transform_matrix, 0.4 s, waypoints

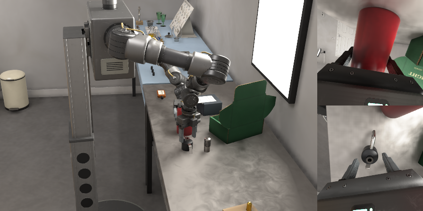R 376 -195 62, 0 0 -100, 90 43 0, 68. L 406 -46 88, -17 -95 -26, 98 -18 0, 87. Base. Camera -110 -1783 1026, 19 88 -43, 98 -21 1
right matrix: -0.430 0.903 -0.002 0.376 0.903 0.430 -0.002 -0.195 -0.001 -0.003 -1.000 0.062; gripper: 0.068
left matrix: 0.047 0.984 -0.172 0.406 0.256 -0.179 -0.950 -0.046 -0.965 0.001 -0.261 0.088; gripper: 0.087
base: 0.000 0.000 0.000

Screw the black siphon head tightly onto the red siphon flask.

right matrix: -0.423 0.906 -0.005 0.376 0.906 0.423 -0.002 -0.195 0.000 -0.005 -1.000 0.023
left matrix: 0.047 0.984 -0.173 0.406 0.256 -0.179 -0.950 -0.045 -0.966 0.000 -0.260 0.088; gripper: 0.071
